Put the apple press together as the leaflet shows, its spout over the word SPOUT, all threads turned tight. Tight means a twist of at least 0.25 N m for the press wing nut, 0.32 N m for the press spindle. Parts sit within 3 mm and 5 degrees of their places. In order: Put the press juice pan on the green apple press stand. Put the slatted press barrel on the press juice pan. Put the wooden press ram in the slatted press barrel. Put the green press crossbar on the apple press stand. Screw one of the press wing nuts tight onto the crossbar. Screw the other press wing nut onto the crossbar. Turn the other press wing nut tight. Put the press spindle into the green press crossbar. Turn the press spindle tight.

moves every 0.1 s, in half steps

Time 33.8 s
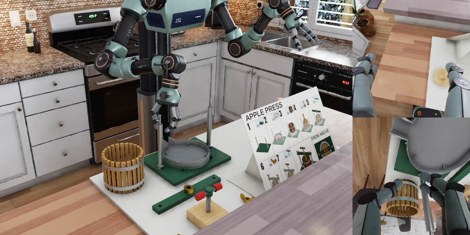C525 R487647550483594469588500453032t500475646i512524647m488524646e432606607 L645594651552574456433503426126t500575645i512426647m488426647e580612713

R458488531
R487494511498502500500
R500498502
hold
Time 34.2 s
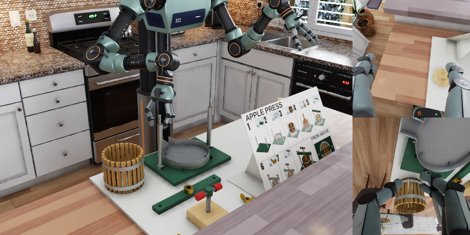C525 R484646552483593467587499451032t500475646i512524647m488524646e423599607 L645594651552574456433503426126t500575645i512426647m488426647e580612713

hold
B495506500
B486516500
B475527500
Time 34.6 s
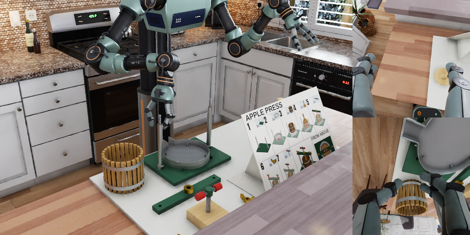C525 R484647556483593468587499451032t500475646i512524647m488524646e422599610 L645594654552574457433504426126t500575645i512426647m488426647e580612717

B468536500
B463542501
B460546501
B461543500
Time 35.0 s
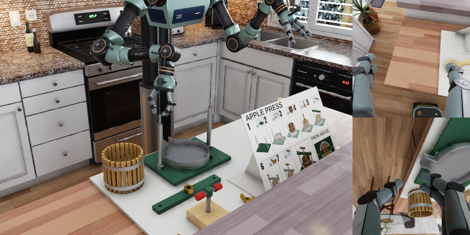C525 R485645583483593467587499452032t500475646i512524647m488524646e423599633 L646594682552574456433503426126t500575645i512426647m488426647e581612740

B464541500
B471533500
R498502494 B480523500
B489511500
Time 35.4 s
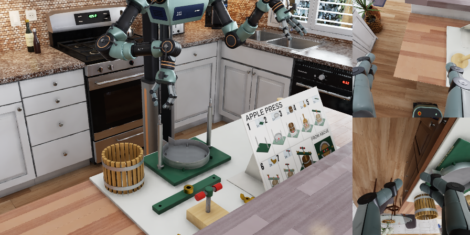C525 R485645600483593467587499451032t500475646i512524647m488524646e424599652 L646594699552573456433503426126t500575645i512426647m488426647e581612759

hold
hold
hold
hold
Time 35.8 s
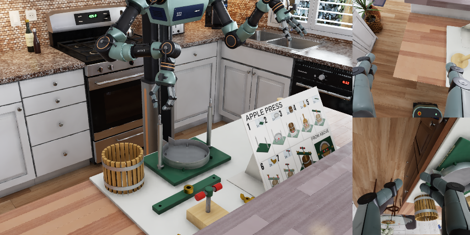C525 R485647598483593468587499451032t500475646i512524647m488524646e424599653 L646594696552574457433503426126t500575645i512426647m488426647e581612760

hold
hold
hold
hold
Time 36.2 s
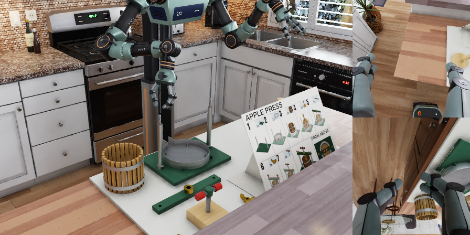C525 R485646600483593467587499451032t500475646i512524647m488524646e423599653 L646594698552574456433503426126t500575645i512426647m488426647e581612760

hold
R492500469497514490500
R486498441495526482500
R481496429492532478500
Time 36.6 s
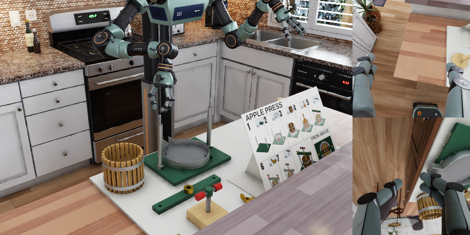C525 R483646591486594467580491441032t500475646i512524647m488524646e421594649 L646594698552574456433503426126t500575645i512426647m488426647e581612760

R481496427492532478500
R481496427492532476500
R483496431494530476500
R479496431494530476500
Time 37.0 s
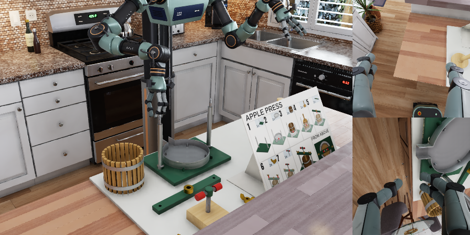C525 R479646575494594466562476425032t500475646i512524647m488524646e419585643 L646594698552574456433503426126t500575645i512426647m488426647e581612760

R479496431492530475500
R477494431492530475500
R477494435492528475500
R475494436492528475500
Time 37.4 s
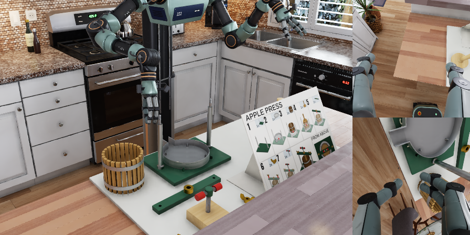C525 R475646560504592462538463415032t500475646i512524647m488524646e418580640 L646594698552574456433503426126t500575645i512426647m488426647e581612760

R475494436492528475500
R475492438492528475500
R474492440492528473500
R474492442492528473500
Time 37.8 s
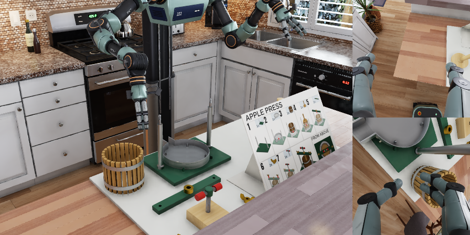C525 R470645546513589456512454412032t500475646i512524647m488524646e419579638 L646594698552574456433503426126t500575645i512426647m488426647e581612760

R474492442490528475500
R474494442490528473500
R472494444490526475500
R472492444490526473500
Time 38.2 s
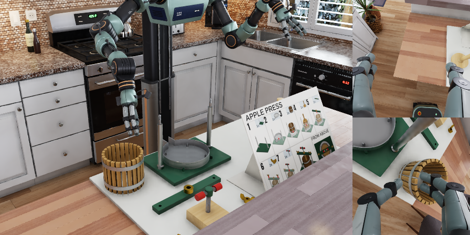C525 R464644532520582447484449415032t500475646i512524647m488524646e423580636 L646594698552574456433503426126t500575645i512426647m488426647e581612760

R476492452490524475500
R484494471493516484500
R493496490
hold
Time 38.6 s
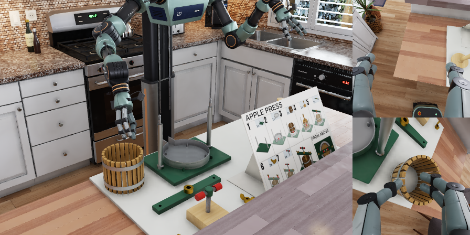C525 R462643526523578442472449419032t500475646i512524647m488524646e426582635 L646594698552574456433503426126t500575645i512426647m488426647e581612760

hold
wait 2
R500496504
R502496504
hold
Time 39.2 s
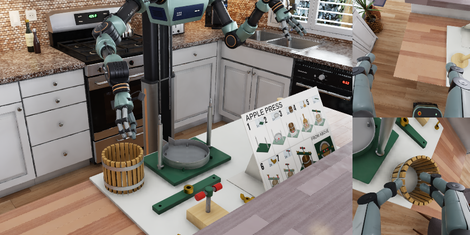C525 R462643526523578442472448419032t500475646i512524647m488524646e426582635 L646594698552574456433503426126t500575645i512426647m488426647e581612760

hold
hold
R499518508
R499542510
R499550510
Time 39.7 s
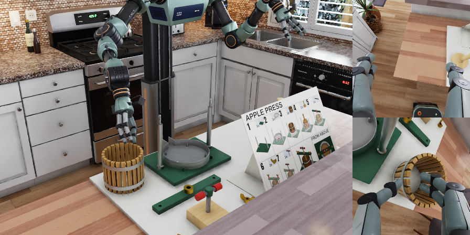C525 R462649527523578442472449419032t500475646i512524647m488524646e428584636 L646594698552574456433503426126t500575645i512426647m488426647e581612760

R500542506500502500500
R500540506
R500532506500500500500
R498518504
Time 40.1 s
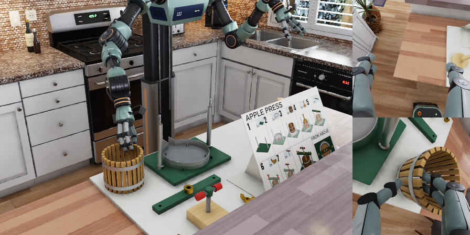C525 R462657527522579442471449419032t500475646i512524647m488524646e433589636 L646594698552574456433503426126t500575645i512426647m488426647e581612760

hold
hold
hold
Rt500506500i500495500m500496500
hold
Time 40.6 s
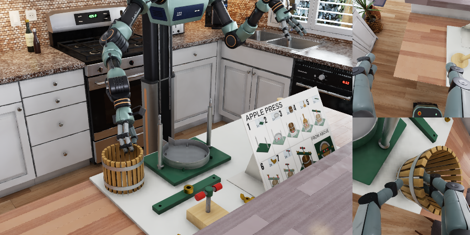C525 R462658527522579442471449419027t500478646i512522647m488522646e433589636 L646594698552574456433503426126t500575645i512426647m488426647e581612760

Rt500506500i500495500m500496500
Rt500506500i500495500m500496500
Rt500506500i500495500m500496500
Rt500506500i500500499m500496500
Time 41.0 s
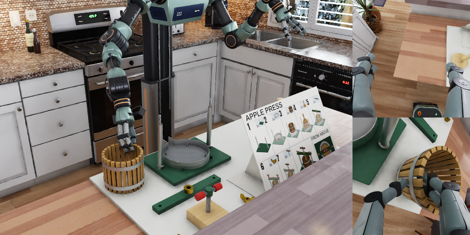C525 R462658527522579442471449419015t500485646i512518647m488517646e433589636 L646594698552574456433503426126t500575645i512426647m488426647e581612760

Rt500506499i500501499m500496500
Rt500501499m500496500
R500496504m500496500
Rm500498500
Rt500510496i500493498m500494497
Rt500519491i500486495m500488494
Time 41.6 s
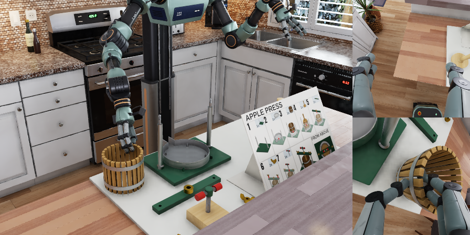C525 R462658527522579442471449419010t500489644i512518646m488513646e433589636 L646594698552574456433503426126t500575645i512426647m488426647e581612760

Rt500524487i500481492m500482491
Rt500522488m500482492
R500478504t500521489i500482493
R500450504
R498428502
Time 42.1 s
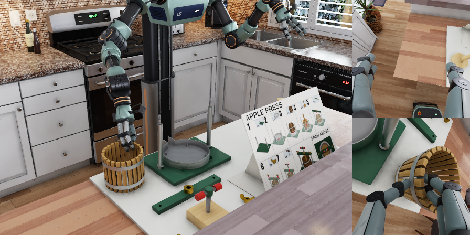C525 R462654527522579443471449419008t500491644i512519646m488513646e431587636 L646594697552574457433503426126t500575645i512426647m488426647e581612760

R498420504
R500434506
hold
R502488504t500520490i500480492
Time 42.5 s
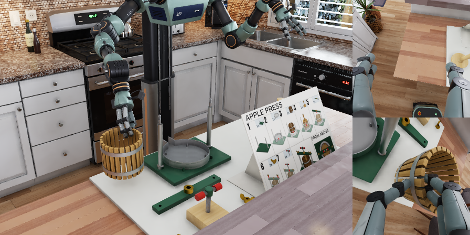C525 R462643528522579443471449419008t500491644i512519646m488513646e424581636 L645594698552574456433503426126t500575645i512426647m488426647e581612760

hold
hold
hold
R498492504496500500500
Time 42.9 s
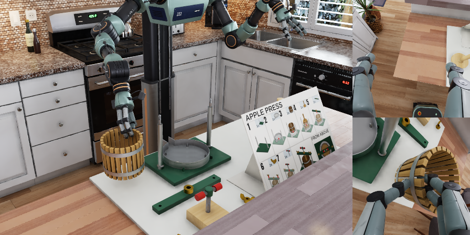C525 R462643527523579443471450419008t500491644i512518646m488513646e425581636 L646594697552574457433503426126t500575645i512426647m488426647e581612760

R496490504
hold
hold
hold
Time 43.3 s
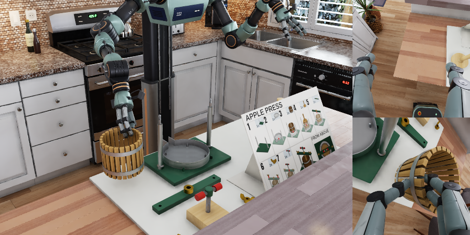C525 R462643527523579443471449419008t500491644i512518646m488513646e424581636 L646594698552574456433503426126t500575645i512426647m488426647e581612760

R522458492494492502500
R543420481492484503500
R554398474490482503500
R557408480492482503500
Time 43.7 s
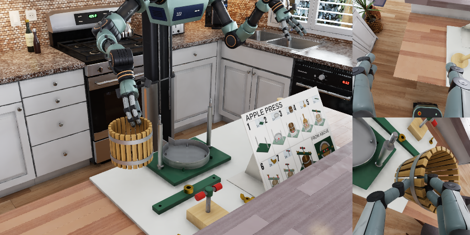C525 R469630523527577442479446418008t500491644i512518647m488513646e427578633 L645594697552574456433503426126t500575645i512426647m488426647e581612760

R563412483494480500500
R569418487494480500500
R580432496494480498500
R591448507494480498500
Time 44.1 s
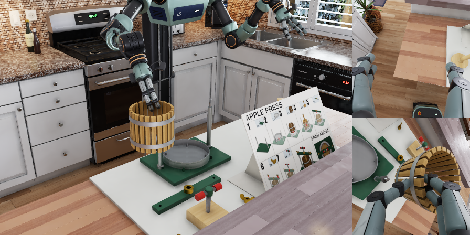C525 R484614520535575444491444418008t500491644i512518647m488513646e437578627 L646594697552574457433503426126t500575645i512426647m488426647e581612760

R594470525494482498500
R591488543494484498500
R579508564498488498500t500519490i500480491m500481491
R566522577
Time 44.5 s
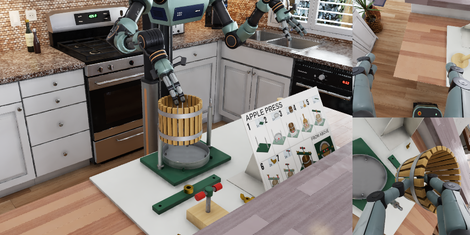C525 R505613529542574448500443418008t500491644i512518646m488513646e442583628 L646594697552574457433503426126t500575645i512426647m488426647e581612760

R549536589500498500500
R537542594500500500500
R521548593500504500500
R511552591500506500500
